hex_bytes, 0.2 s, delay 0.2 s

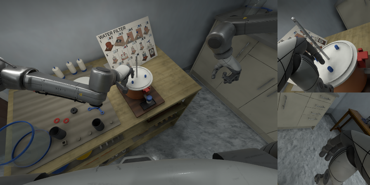R 419 466 406, 0 100 0, 91 0 -42, 42, tips 14 22 134, 26 79 135, 7 80 135, -11 44 71. L -51 498 409, 12 97 20, -40 23 -89, 36, tips 13 -15 134, 17 -87 136, 7 -47 79, -11 -43 70. Base. Head -6 55. Camera 671, 0 83 56, 100 0 0

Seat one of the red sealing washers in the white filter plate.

8008008008008008009838008008008008008008008008008008008005BE89A7FE7CC7AD69DA73800800800800800800800800800800800800800800800800800
